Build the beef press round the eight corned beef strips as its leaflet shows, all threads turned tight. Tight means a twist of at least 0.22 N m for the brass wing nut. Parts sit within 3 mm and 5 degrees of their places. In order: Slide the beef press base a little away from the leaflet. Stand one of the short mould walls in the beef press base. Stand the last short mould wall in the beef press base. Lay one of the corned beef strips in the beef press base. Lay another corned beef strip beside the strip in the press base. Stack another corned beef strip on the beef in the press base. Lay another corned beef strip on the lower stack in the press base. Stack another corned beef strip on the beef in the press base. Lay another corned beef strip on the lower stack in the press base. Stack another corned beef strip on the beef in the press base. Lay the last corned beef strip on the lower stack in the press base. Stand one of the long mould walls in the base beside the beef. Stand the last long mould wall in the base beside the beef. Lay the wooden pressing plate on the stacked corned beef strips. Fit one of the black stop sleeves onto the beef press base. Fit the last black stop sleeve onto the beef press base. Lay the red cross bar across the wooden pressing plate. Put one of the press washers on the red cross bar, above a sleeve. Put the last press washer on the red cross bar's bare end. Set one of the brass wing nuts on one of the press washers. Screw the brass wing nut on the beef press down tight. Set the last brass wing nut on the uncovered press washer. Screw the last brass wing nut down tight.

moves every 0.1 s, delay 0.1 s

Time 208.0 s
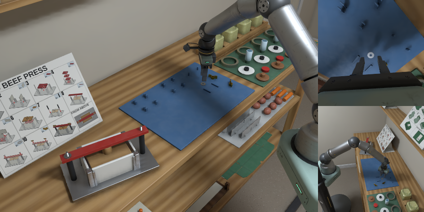C539 R545714564500600499497501600038e586601505

hold
hold
R500510499
R500520498501500499500
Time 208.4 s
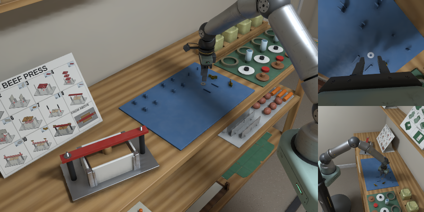C539 R545714564500600500497500600038e586601505

R500522499
R500516500
R500508500
R499502500
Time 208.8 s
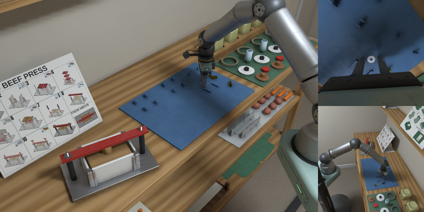C539 R545722564501600500497500600038e584605506

R499501500500500501462
hold
hold
hold
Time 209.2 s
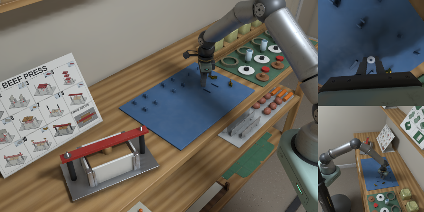C539 R545722564500600500497500600022e584605507

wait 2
R500492501
R500482500
R497468494
R492461487500501499500
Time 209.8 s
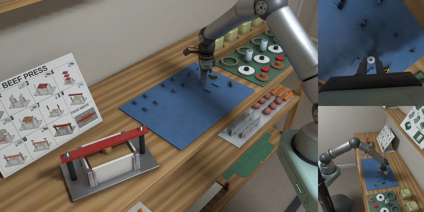C539 R545717563500600500497500600022e585603506

R484465474
R476476462
R472483455
R472487454499501500500
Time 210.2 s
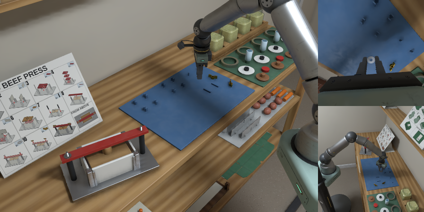C539 R536703550501600501498499600022e584593495

R472489454
R471490453500501500500
R471490453
R472489454
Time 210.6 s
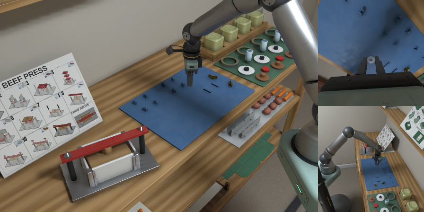C539 R524698529500600501500499600022e580586484

R472490455
R471490454499501500500
R471490453
R471489454500501500500
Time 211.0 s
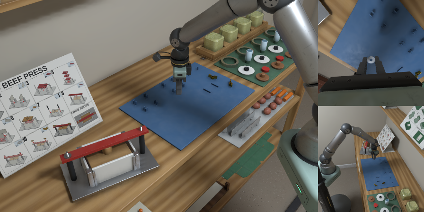C539 R512694509501600500501500600022e576583473

R471489454
R472490454
R472490454
R471490453500501501500
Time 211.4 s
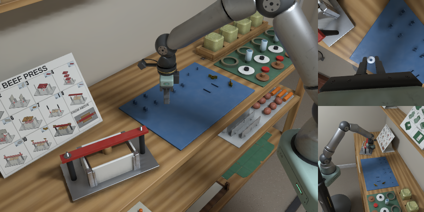C539 R500689488501600501501499600022e571581463

R471490453
R471490454
R471491454499501500500e486507486
R472492455
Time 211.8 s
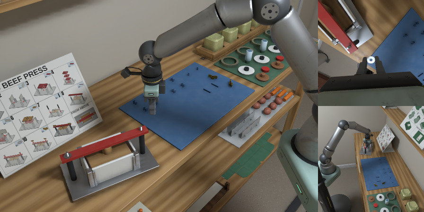C539 R487684468500600501502499600022e566583454

R478499465
R485507475500500500500
R492506488
hold
